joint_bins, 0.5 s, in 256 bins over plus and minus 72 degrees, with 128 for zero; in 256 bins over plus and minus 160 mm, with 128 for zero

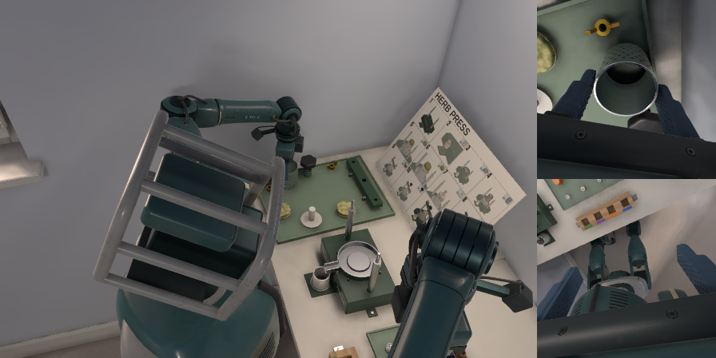R joints 157 31 -112 94 -34 104 -122, 327 -132 512, 0 0 -100, 0 -100 0, 110. L joints 97 111 -112 93 -93 74 -32, 226 631 73, 1 0 -100, 24 97 0, 69. Torso joints 407. Base. Camera 121 -436 1151, 3 69 -73, 100 -6 -1

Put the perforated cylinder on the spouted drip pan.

128 128 128 128 128 128 128 255 127 130 135 130 128 134 128 125 128 128 128 128
